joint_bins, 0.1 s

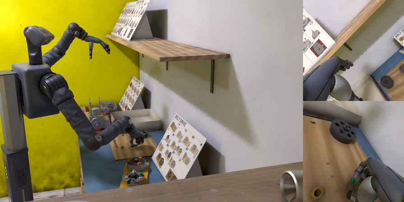R joints 19 32 -32 95 26 -59 17, 550 -204 817, 0 0 -100, 97 26 0, 3, tips 18 33 106, 18 59 108, 6 44 66, -9 40 59, -21 40 54. L joints 110 37 -60 113 80 -92 48, 470 71 1373, 25 -6 -97, -85 46 -24, 96, tips 15 12 123, 21 -106 124, 4 -106 125, -13 -107 122, -28 -104 102. Torso joints 770. Camera -460 -1789 1609, 56 79 -26, 81 -58 -1

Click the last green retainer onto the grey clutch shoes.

127 137 133 139 136 121 128 1 128 128 128 128 128 128 128 128 128 128 128 128 128 128 128 128 128 128 128 128 128 128 255 128 128 128 128 128 128 128 128 128 128 128 128 128 128 128 128
